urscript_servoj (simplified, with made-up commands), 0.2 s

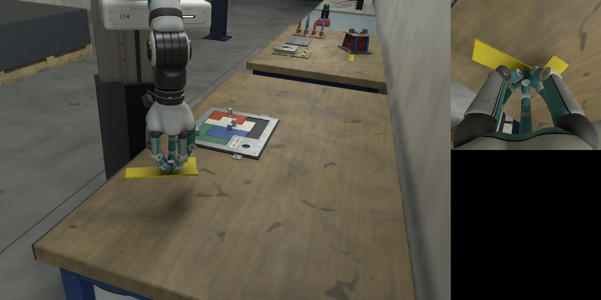R joints 2 52 95 0 32 -57, 618 -22 94, 1 0 -100, 58 81 0, 10, tips 0 -14 146, 12 -4 146, 7 10 146, -8 10 146, -13 -4 146. Torso joints 862. Base. Camera 1318 -177 519, -81 33 -48, 35 94 6
servoj([0.0405, 0.9093, 1.6582, 0.0010, 0.5652, -0.9901])
rq_move(239)
set_thumb([0.000, -0.014, 0.146])
set_index([0.012, -0.004, 0.146])
set_middle([0.007, 0.010, 0.146])
set_ring([-0.008, 0.010, 0.146])
set_little([-0.013, -0.004, 0.146])
set_torso([0.862])
set_base([0.000, 0.000, 0.0000])

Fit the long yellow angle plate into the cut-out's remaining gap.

servoj([-0.0407, 0.8528, 1.7849, -0.0026, 0.5004, -1.0325])
rq_move(215)
set_thumb([0.000, 0.014, 0.126])
set_index([-0.023, 0.007, 0.114])
set_middle([-0.014, -0.020, 0.115])
set_ring([0.014, -0.019, 0.114])
set_little([0.024, 0.007, 0.113])
set_base([0.000, 0.000, 0.0001])
